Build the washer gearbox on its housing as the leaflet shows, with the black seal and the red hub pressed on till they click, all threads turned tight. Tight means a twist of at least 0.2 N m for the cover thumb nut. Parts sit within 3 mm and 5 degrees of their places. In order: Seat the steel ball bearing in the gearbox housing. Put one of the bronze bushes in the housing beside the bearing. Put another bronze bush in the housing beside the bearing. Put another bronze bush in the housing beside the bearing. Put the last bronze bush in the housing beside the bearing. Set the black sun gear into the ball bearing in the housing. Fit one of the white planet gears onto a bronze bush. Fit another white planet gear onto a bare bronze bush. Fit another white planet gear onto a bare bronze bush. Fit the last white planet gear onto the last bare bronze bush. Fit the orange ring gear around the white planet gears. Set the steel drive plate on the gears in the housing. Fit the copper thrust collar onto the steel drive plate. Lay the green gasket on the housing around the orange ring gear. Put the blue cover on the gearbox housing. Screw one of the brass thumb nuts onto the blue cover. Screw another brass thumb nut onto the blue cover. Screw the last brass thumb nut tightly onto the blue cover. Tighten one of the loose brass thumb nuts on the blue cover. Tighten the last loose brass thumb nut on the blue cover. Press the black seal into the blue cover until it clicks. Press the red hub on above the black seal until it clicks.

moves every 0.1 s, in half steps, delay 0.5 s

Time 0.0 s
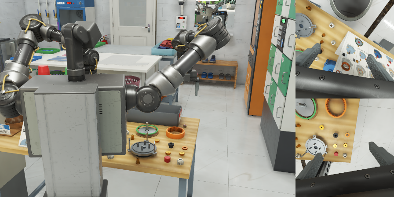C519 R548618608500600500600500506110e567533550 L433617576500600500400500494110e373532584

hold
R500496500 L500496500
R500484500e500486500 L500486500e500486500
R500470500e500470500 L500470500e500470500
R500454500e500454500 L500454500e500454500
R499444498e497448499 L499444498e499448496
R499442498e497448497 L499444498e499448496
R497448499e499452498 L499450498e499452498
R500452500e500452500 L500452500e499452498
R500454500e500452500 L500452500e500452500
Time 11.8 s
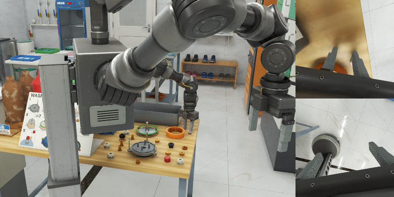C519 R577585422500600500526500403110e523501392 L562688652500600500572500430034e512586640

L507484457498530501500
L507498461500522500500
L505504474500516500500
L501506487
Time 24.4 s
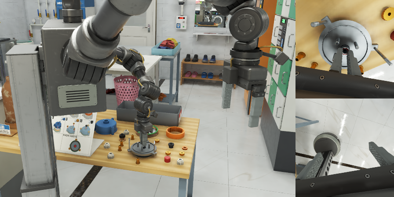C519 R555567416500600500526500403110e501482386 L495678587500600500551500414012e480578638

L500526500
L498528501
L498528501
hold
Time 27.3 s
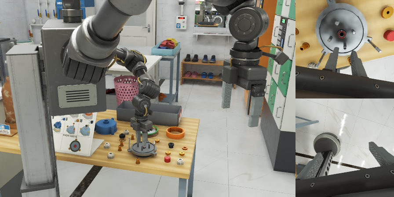C519 R555567416500600500526500403110e501482386 L492673576500600500576500435028e485580633

hold
hold
L500500500
L500508500
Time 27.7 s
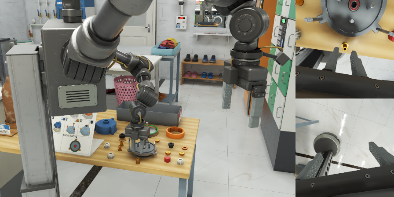C519 R555567416500600500526500403110e501482386 L488676562501600500596500472028e492585620

L502524499
L503538501
L503546501
L503542501
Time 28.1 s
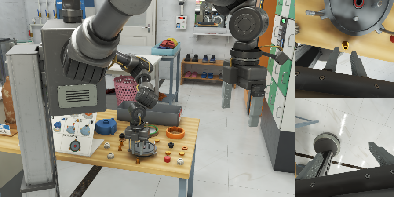C519 R555567416500600500526500403110e501482386 L488677562500600499597500476028e492586619

L499532498
L501518497
hold
hold
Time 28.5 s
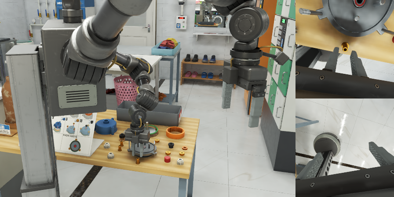C519 R555567416500600500526500403110e501482386 L488681562500600499597500476028e490588619

hold
L501500502502500499472
hold
hold
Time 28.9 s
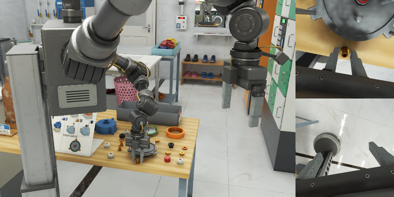C519 R555567416500600500526500403110e501482386 L489687562500600499597500476028e488592618

hold
hold
hold
L498488501500504500500
L498466501500512500500
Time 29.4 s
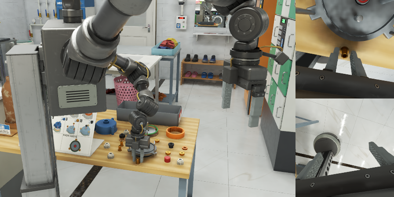C519 R555567416500600500526500403110e501482386 L489687562500600500597500476020e488592618

L500436500500524500500
L500408500500538500500e544432503
L501388504500548500500e562398496
L501382508501552502500
L507410529501552502500
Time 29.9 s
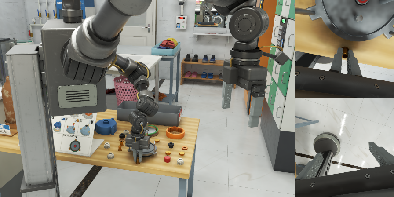C519 R555567416500600500526500403110e501482386 L489687562500600500597500475013e488592618

L514460561501552502500
L518514583501550502500
L520548587500550500500
L515558567500542500500
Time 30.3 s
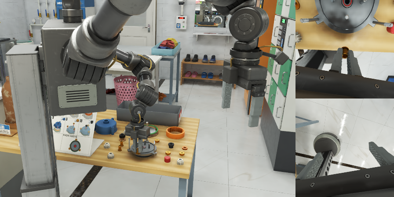C519 R555567416500600500526500403110e501482386 L489671562501600500589499455013e496580619

L510554537500530500500
L504534509500516500500
L501516497
hold
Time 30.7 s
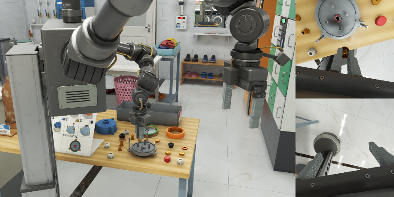C519 R555567416500600500526500403110e501482386 L491661571500600500569500427013e495569627

hold
hold
hold
L500504500
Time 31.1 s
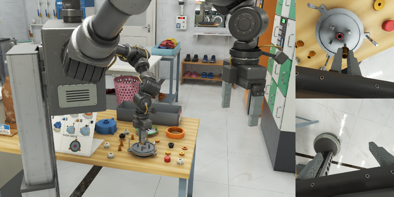C519 R555567417500600500526500403110e501482386 L493671580499600500552500415013e488573634

L500508500
L500510500
L498512501
L498512501
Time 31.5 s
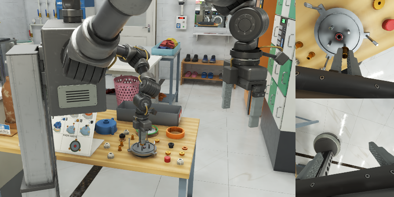C519 R555567416500600500526500403110e501482386 L493672580500600500551500414013e487573634

L498514501
L500512500
L500512500
L500512500
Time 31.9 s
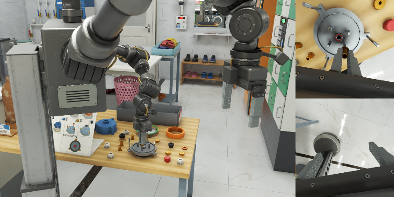C519 R555567416500600500526500403110e501482386 L494673580500600500551500414013e487574634

L500514500
L500514500
L500512500
L500512500
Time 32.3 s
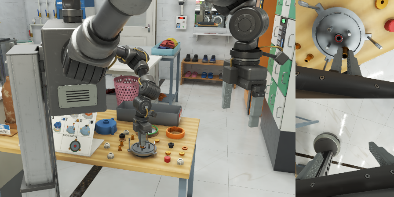C519 R555567416500600500526500403110e501482386 L493675580500600500551500414013e486576633

L500512500
hold
hold
hold
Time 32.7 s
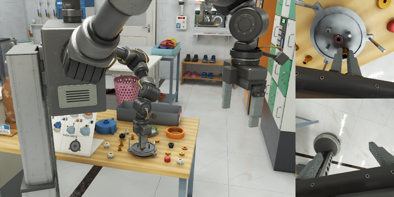C519 R555567416500600500526500403110e501482386 L493678580500600500551500414013e486577633

L498502501500500500515
hold
hold
hold
